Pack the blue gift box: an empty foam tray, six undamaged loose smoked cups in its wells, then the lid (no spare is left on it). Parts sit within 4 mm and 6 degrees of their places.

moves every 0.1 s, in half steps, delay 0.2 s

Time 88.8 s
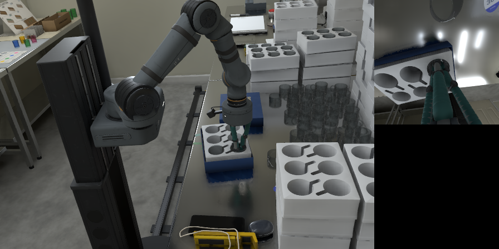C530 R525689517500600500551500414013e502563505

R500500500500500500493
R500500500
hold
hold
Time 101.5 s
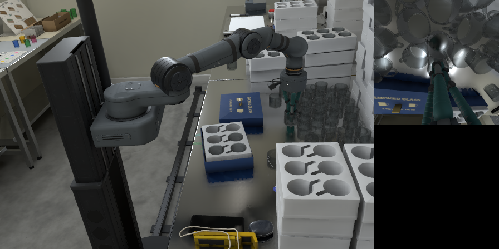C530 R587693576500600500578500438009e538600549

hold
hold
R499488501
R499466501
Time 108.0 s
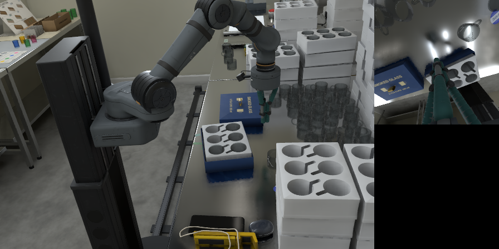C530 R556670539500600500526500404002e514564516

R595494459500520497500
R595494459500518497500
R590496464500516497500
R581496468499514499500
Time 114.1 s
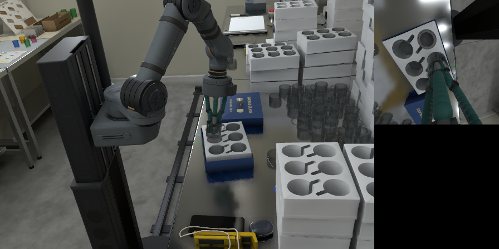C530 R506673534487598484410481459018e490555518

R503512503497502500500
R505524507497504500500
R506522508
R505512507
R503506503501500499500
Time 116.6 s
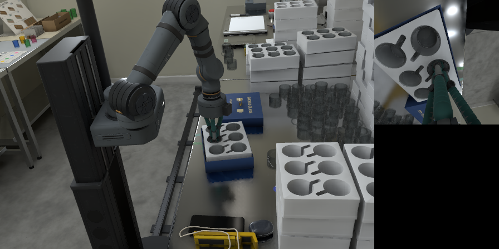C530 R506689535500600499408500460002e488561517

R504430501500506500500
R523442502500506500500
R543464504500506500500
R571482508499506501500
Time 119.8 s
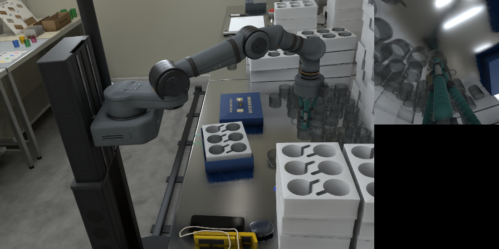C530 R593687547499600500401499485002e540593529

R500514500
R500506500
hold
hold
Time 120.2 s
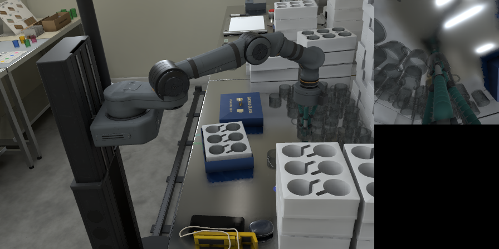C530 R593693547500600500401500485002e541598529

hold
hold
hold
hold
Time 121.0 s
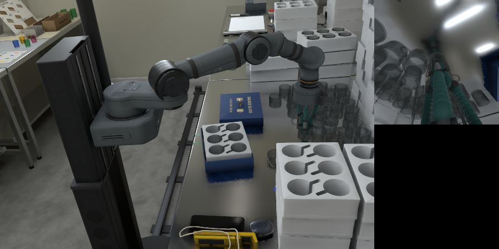C530 R593693547500600500401500485018e541598528

R500460500e493480496
R500428500
R496408499
R480420501
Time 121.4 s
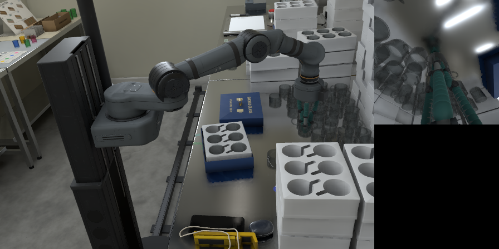C530 R593684547500600500401500485018e540593528

R460446502499498501500
R431472504499492501500
R407490507500490500500
R394498506500488500500e431454480
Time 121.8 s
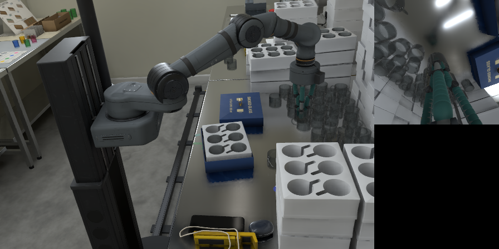C530 R587672547500600500401500484018e535583526

R393500505500486503500
R391500506500486503500
R393500507500486503500
R393500507500486503500
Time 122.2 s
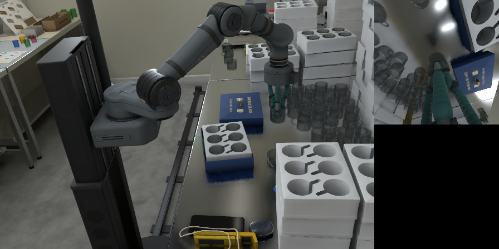C530 R564671548501600500403501474018e520571522

R393500507500486503500
R394500506500486503500
R393502507499488501500
R394502509495492506500
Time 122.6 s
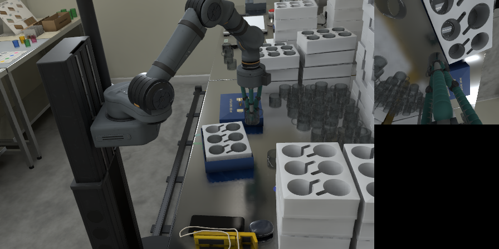C530 R540671550501600500407501464018e505563520

R397504509489494512500
R410506507482496516500
R422506508480500519500
R442506507482500516500e497518536
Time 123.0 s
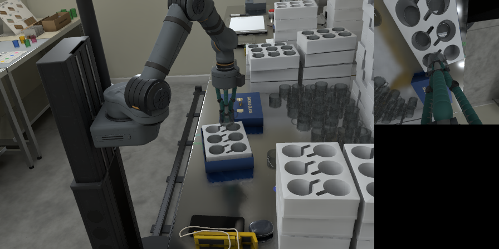C530 R517672552497600495409495458018e493557522

R463504504491500510500e497514519
R483502501e503506511
R494500500
R501500501499500501500
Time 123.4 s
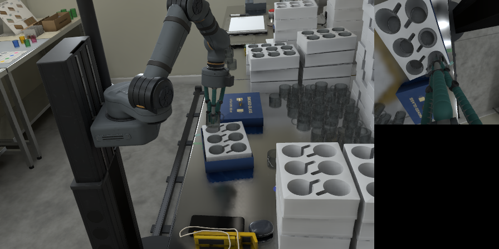C530 R505673553488598484410482459018e491559529

hold
R500500500
hold
hold
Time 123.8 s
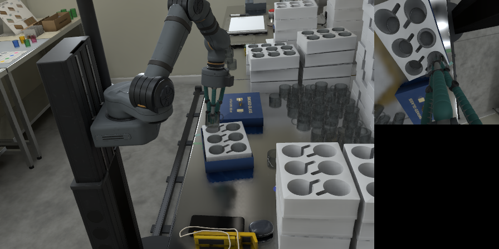C530 R505673553487598484411481459018e492559530

hold
R501512501501496501500
R503524503501492501500
R504520504
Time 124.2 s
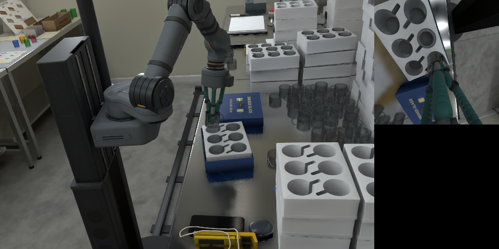C530 R505674553487598484411481459018e492559530

R506510505
R503508503503500500500
R500508500504500498500
R499510499510500493500
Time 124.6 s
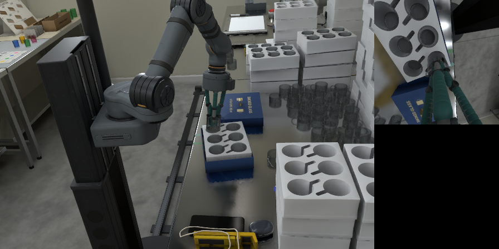C530 R506677554487598484412481456018e493562532

R497508497515500487500
R496508496518500484500
R496510496518500487500
R498522496512500490500
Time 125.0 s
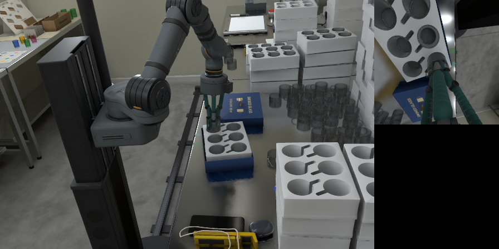C530 R506679553494599492411491455018e490561529

R500534497507500495500
R500540500
R500536500500500500490
R500522500500500500490
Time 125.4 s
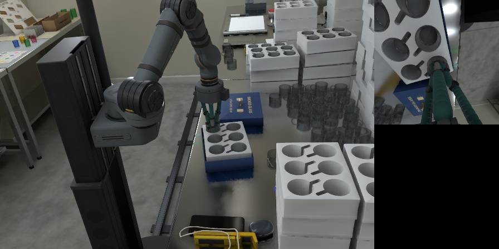C530 R505686553500600501411500454018e487563526

R500508500500500500490
R500500500500500500492
R500500500500500500494
R500500500500500500493
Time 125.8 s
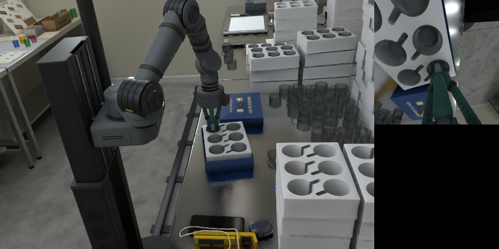C530 R505689553500600500411500455009e488565528

hold
hold
hold
R500482500
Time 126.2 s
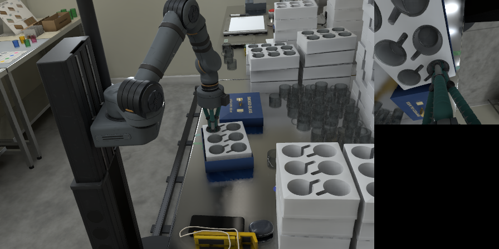C530 R505689553500600500411500454002e488565528

R500462500
R499440499
R500430500500500500532
R503442506500498500500
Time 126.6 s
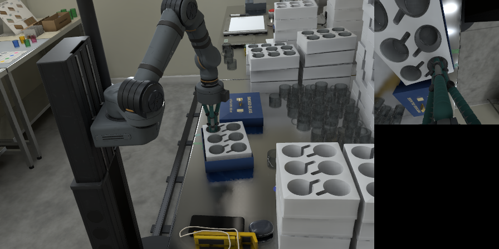C530 R505684553500600501411500454002e487562526

R508462512500494500500
R518480528507488498500
R527488541513480495500
R530490547517474494500
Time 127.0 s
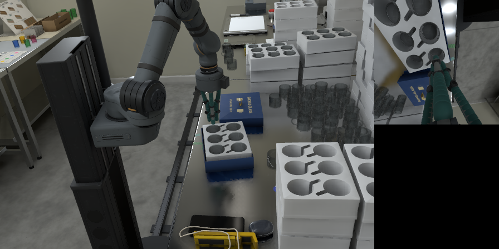C530 R507672555501600502413502451020e484554521

R530492547518472495500
R529494545518472495500
R529494545520472494500
R527492547521472492500
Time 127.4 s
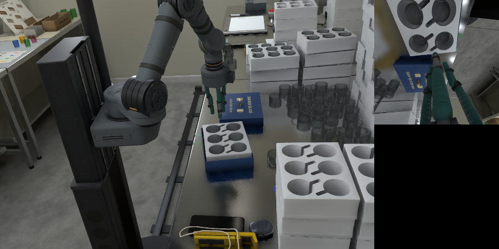C530 R514670566503599516426513434034e487555521

R530490550519472491500
R536490555518472492500
R539490561517474491500
R538490559518474487500
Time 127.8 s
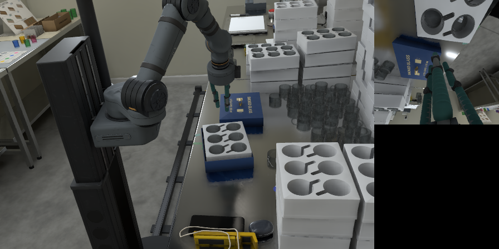C530 R520668576504596529440526424034e489556521

R532488554519474485500
R529488548519474485500
R529490545519474482500
R529492545519474482500
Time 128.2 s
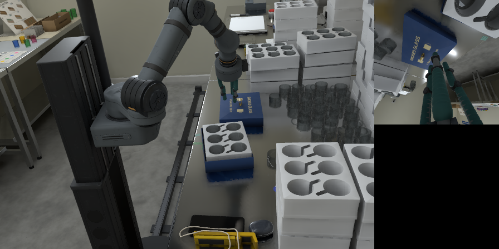C530 R527666588505591542459540418034e493561523

R529490545519476485500
R527490544518476487500
R526492543515480487500
R520494535512486490500
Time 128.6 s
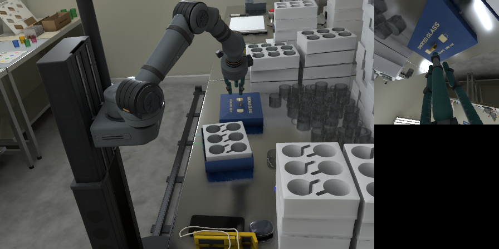C530 R534664598506584555480555419034e495567523

R512496522508492494500
R506496511503496497500
hold
hold
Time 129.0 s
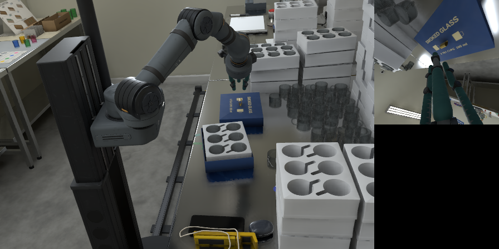C530 R538663604506579561492561421034e498573524

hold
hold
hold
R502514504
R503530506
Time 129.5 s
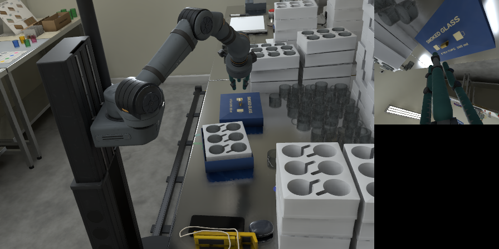C530 R538663605506579561492561421034e498573525

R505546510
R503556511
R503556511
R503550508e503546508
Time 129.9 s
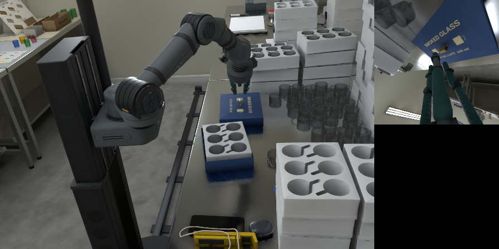C530 R538671606506579561492561421034e500577526

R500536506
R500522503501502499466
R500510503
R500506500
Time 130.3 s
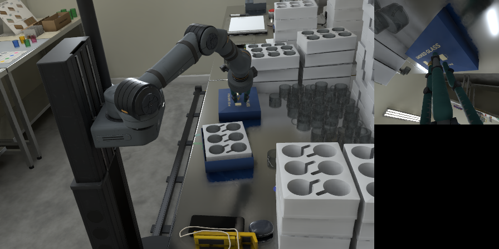C530 R539680608506579561492561421034e501587529

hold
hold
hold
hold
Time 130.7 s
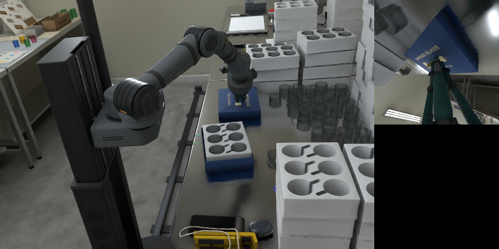C530 R539682608507579561492561421007e501588529

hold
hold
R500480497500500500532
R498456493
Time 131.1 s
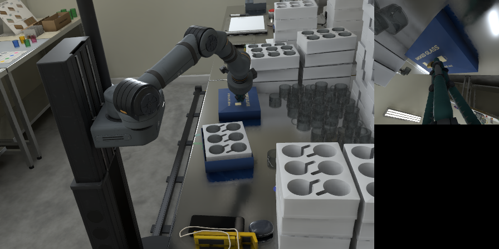C530 R539681608507579561492561421002e501588529

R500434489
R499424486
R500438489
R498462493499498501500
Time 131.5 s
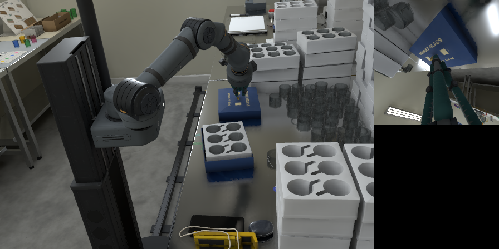C530 R539670606507579561492562422023e499581527

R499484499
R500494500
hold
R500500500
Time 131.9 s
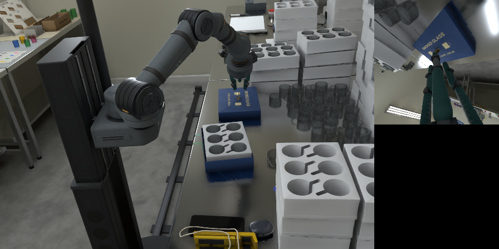C530 R538663605506579561492561421034e498574525

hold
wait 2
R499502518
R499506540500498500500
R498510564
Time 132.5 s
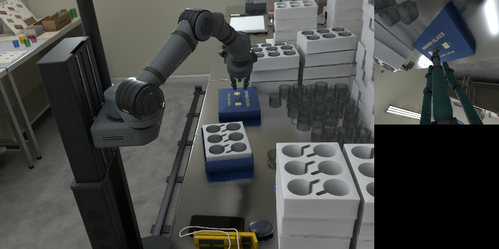C530 R538663605506579561492561421034e498573525

R499516575500498500500
R500534559
R500550535501498499500
R501558517
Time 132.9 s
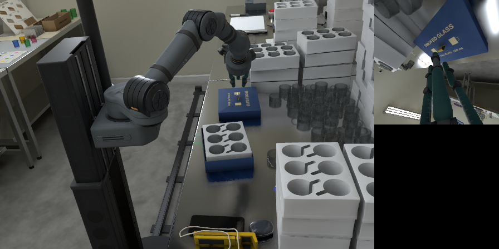C530 R538666619505579561494561421034e503579536

R502556510
R502544507
R499530504500502500466
R500516500
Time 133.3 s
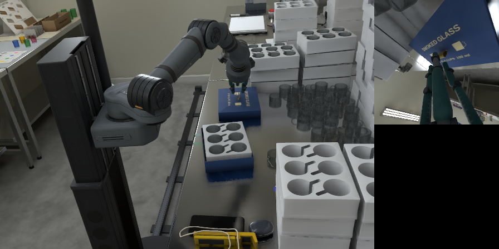C530 R538677623504579561494561421034e504587539

R500506500
hold
hold
hold
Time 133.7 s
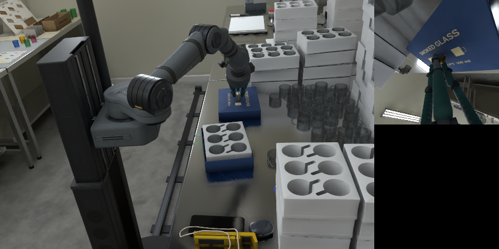C530 R538681623505579561494561421021e504590540

hold
hold
hold
hold
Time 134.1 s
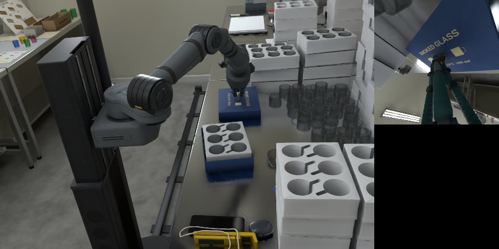C530 R538682623505579561494561421017e504590540

hold
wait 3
R500488497
R500476489
R497468465500498500500
